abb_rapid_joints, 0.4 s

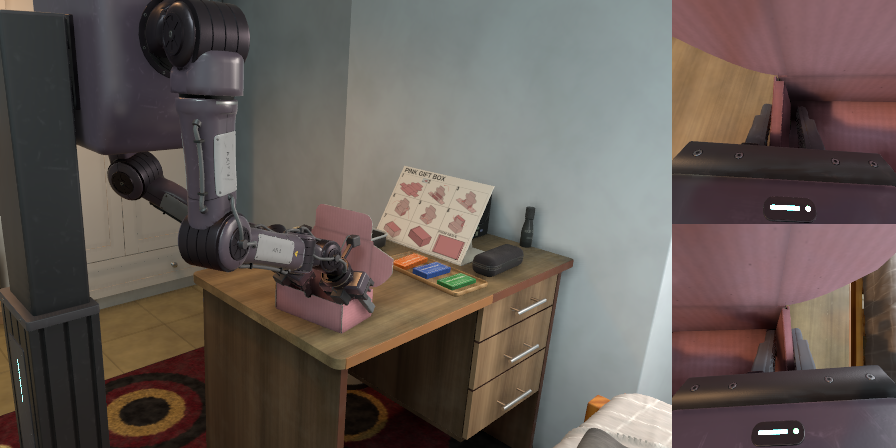R joints -3 3 -22 76 18 -33 -7, 529 -134 35, 66 -3 -75, 18 -96 20, 18. L joints 14 2 -61 61 46 -52 27, 491 54 25, 58 26 -77, 17 -97 -20, 29. Torso joints 850. Base. Camera -386 -986 610, 66 69 -29, 73 -68 4
T_ROB_R: MoveAbsJ [-2.7,2.6,-22.2,76.0,17.8,-32.7,-7.1], vmax, fine, tool0;
T_ROB_R: g_MoveTo 18.3;
T_ROB_L: MoveAbsJ [13.6,2.0,-61.4,60.6,46.2,-52.0,26.5], vmax, fine, tool0;
T_ROB_L: g_MoveTo 29.2;
Set_torso [850.2];
Set_base [0.0,0.0,0.0];

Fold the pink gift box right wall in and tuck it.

T_ROB_R: MoveAbsJ [-1.1,1.8,-22.8,70.9,18.8,-30.1,-6.9], vmax, fine, tool0;
T_ROB_R: g_MoveTo 29.2;
T_ROB_L: MoveAbsJ [13.9,0.7,-62.6,56.5,47.0,-49.4,28.4], vmax, fine, tool0;
Set_torso [848.2];
Set_base [0.0,0.2,0.0];
